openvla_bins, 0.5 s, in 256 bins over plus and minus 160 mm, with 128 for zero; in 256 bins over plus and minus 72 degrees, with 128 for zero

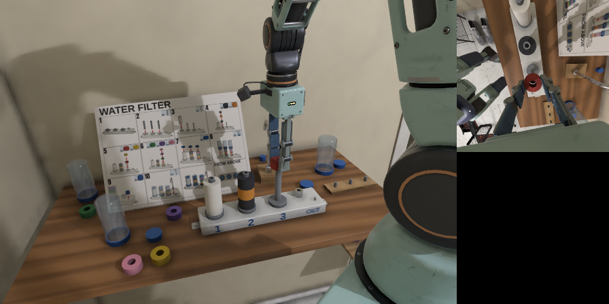R 123 14 690, 6 88 47, -31 -43 85, 40. Base. Camera 1367, -5 -88 -47

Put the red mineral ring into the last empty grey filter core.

128 133 131 128 128 128 58 128 128 128
